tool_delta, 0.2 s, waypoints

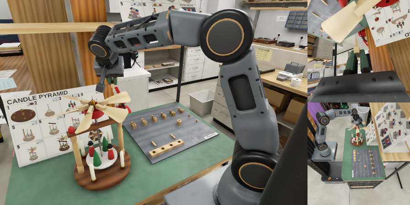R -154 243 646, -4 82 57, -100 -1 -7, 11. Base. Camera 622, 1 47 88, 100 -2 0

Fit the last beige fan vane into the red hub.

R526539470502498503489
